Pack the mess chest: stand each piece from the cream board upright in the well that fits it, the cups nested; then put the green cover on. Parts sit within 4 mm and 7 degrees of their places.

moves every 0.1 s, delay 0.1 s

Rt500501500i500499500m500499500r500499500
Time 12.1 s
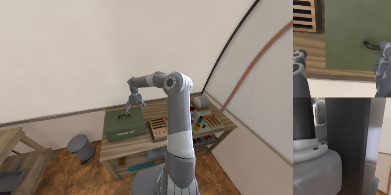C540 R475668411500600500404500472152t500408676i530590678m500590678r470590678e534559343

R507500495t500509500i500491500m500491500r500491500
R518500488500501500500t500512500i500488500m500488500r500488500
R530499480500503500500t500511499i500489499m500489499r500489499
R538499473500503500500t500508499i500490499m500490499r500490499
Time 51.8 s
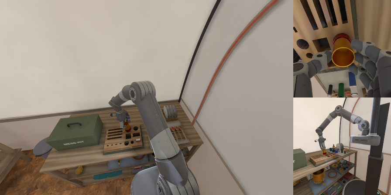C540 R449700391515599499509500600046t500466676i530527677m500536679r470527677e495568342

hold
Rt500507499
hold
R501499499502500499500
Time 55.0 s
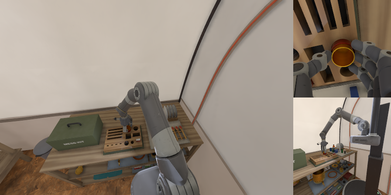C540 R452715390503600503509497600046t500466676i530528677m500536679r470528677e499571346

hold
Rt500504499m500492498
Rt500501500m500497500
Rt500499500i500501500m500501500r500501500
Rt500498500i500503500m500502500r500503500
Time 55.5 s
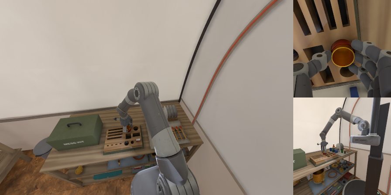C540 R452715390503600503509497600047t500466676i530528677m500536679r470528677e499572346

Rt500497500i500504500m500503500r500504500
Rt500496500i500505500m500504500r500505500
Rt500493499i500509500m500505499r500509500
Rt500495499m500502499
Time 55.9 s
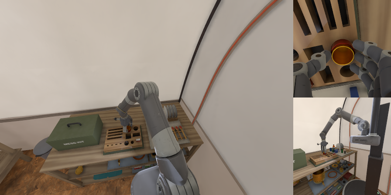C540 R452715390503600503509497600053t500463676i530531678m500539679r470531678e499571346

Rm500499499
Rt500499500
R500498500i500501500r500501500
R501488501
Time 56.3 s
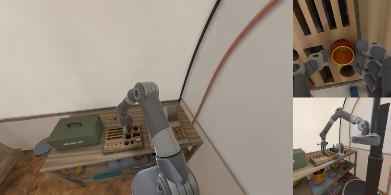C540 R452715390503600503509497600059t500458676i530539678m500541678r470539678e499571346

R504476504
R515472515t500503499i500499500m500498499r500499500
R526476526t500502500m500498500e526492503
R533483534499500501500t500503500
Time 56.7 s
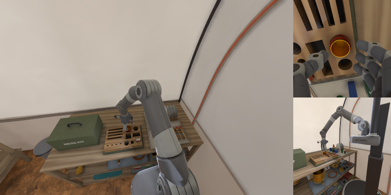C540 R453708392503600503509497600059t500458676i530539678m500540678r470539678e503567345

R535490536t500506499i500497500m500497500r500497500
R535494536t500501500i500499500m500499500r500499500
R534497536t500499500
R535499537499500500500
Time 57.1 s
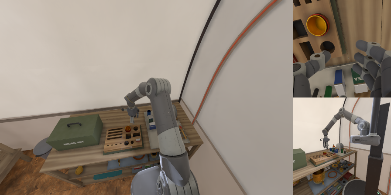C540 R469702408502600502509498600052t500463675i530537678m500537678r470537678e514568349

R536500538
R536501537500500501500
R536501536500500501500
R536503537
